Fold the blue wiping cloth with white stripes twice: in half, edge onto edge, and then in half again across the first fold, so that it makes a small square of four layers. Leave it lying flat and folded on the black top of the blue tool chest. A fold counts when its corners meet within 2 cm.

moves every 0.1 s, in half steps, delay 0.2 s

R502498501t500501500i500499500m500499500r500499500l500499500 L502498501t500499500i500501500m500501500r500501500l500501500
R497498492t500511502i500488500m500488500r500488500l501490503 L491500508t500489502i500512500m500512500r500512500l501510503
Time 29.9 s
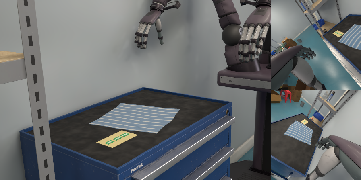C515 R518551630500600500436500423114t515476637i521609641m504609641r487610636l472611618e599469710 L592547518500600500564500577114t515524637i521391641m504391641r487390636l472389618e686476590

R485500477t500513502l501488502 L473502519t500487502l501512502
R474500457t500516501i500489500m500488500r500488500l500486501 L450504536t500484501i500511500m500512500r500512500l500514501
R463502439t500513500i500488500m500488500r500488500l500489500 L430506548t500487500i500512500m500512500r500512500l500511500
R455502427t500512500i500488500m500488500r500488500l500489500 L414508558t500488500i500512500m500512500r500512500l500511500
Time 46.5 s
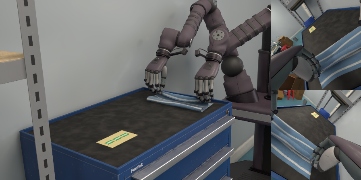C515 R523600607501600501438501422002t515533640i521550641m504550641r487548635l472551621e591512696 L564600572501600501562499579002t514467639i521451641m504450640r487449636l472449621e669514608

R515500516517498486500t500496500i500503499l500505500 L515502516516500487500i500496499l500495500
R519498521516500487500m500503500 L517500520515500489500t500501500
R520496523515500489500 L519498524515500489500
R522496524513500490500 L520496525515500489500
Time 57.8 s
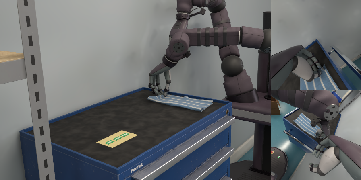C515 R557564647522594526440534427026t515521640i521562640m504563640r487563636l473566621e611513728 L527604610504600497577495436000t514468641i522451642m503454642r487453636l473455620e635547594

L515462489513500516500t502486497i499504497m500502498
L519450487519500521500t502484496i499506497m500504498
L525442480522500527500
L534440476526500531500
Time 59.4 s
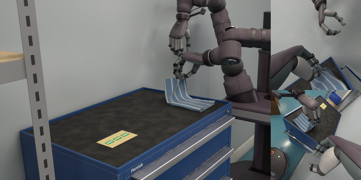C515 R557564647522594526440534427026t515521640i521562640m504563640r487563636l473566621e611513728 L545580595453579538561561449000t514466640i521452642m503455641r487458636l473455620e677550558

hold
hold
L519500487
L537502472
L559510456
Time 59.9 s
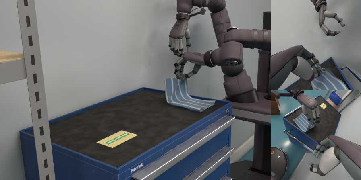C515 R557564647522594526440534427026t515521640i521562640m504563640r487563636l473566621e611513728 L546580594452579539560562450000t514466640i521452642m503456641r487458636l473455620e677550558

L568520448
L568536448e562528474
L563550451e556536474
L552562460e545542475
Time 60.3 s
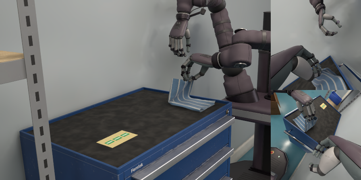C515 R557564647522594526440534427026t515521640i521562640m504563640r487563636l473566621e611513728 L552582589452579539560562450000t514466640i521452642m503456641r487458636l473455620e685551555

L542568470
L528562479
L516550487
L510530495
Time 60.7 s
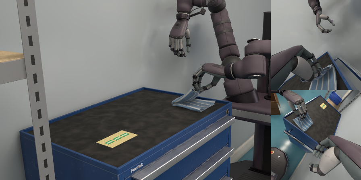C515 R557564647522594526440534428026t515521640i521562640m504563640r487563636l473566621e611513728 L563592581452579539560562450000t514466640i521452642m503456641r487458636l473455620e694558551

hold
hold
hold
hold
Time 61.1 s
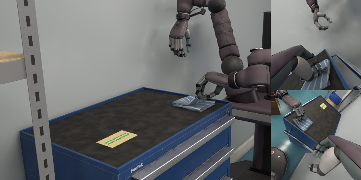C515 R557564647522594526440534427026t515521640i521562640m504563640r487563636l473566621e611513728 L565599579452579539560562450000t514466640i521452642m503456641r487458636l473455620e696561549

hold
L499498502
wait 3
L504498498
L506498492
L510498488
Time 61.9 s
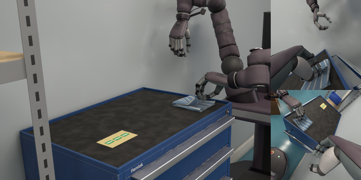C515 R557564647522594526440534427026t515521640i521562640m504563640r487563636l473566621e611513728 L565599579452579539560562450000t514466640i521452642m503456641r487458636l473455620e695561549

L509498487
L508498491
hold
hold
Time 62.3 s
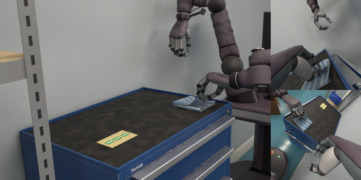C515 R557564647522594526440534427026t515521640i521562640m504563640r487563636l473566621e611513728 L566599577452579539560562450000t514466640i521452642m503456641r487458636l473455620e696562549

hold
L505498497
L510498495
L510498495
hold
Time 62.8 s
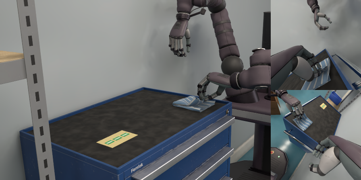C515 R557564647522594526440534427026t515521640i521562640m504563640r487563636l473566621e611513728 L567599576452579539560562450000t514466640i521452642m503456641r487458636l473455620e697562549

hold
hold
L502500501497500495500t502488497i499507497m501503498r500498500l500499501
L502500501492500488500t501497498i500500498m501496499r499492501l499492501
L500500503483500480500t501506499i500492499m500488499r499485501l500489500
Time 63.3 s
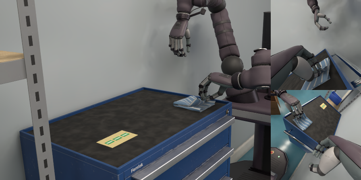C515 R557564647522594526440534427026t515521640i521562640m504563640r487563636l473566621e611513728 L568599576452579539560562450000t514466640i521452642m503456641r487458636l473455620e698562549

L502498504477500472500t501510499i500490499m500488499r500489500l500485500
L503498505472500468500t500510500i500490500m500489500r501491499l501490500
L505498504470500464500t500505500i500496500m500495500r501495500l500494500
L507498501470500464500
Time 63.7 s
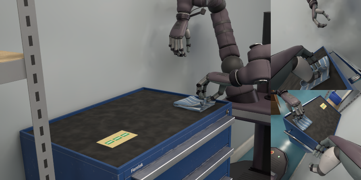C515 R557564647522594526440534427026t515521640i521562640m504563640r487563636l473566621e611513728 L568600575460586533566551445011t515471639i521445640m504445640r487445636l472443621e695554553

L510496501470500464500
L516494500470500464500
L517494501469500466500
L518496500467500464500
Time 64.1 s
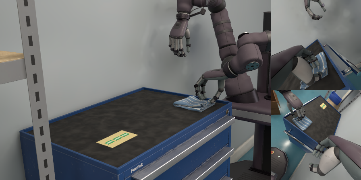C515 R557564647522594526440534427026t515521640i521562640m504563640r487563636l473566621e611513728 L570600575478596519573529439021t515476639i521441640m504440640r488440636l472437621e688541561

L520496498469500466500
L518498494472498468500
L516498493478498473500
L514506493
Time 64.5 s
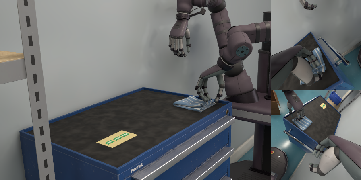C515 R557564647522594526440534427026t515521640i521562640m504563640r487563636l473566621e611513728 L574600574501600499577498436021t515476639i521441640m504440640r488440636l472437621e681534569

L512510492494500492500
L511516493
L508516497
hold
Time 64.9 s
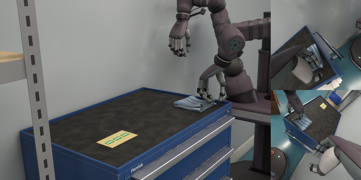C515 R557564647522594526440534427026t515521640i521562640m504563640r487563636l473566621e611513728 L577601572513599489576483438021t515476639i521441640m504440640r488440636l472437621e678532573

hold
hold
L502498501
L502486501
L502470501m500500501
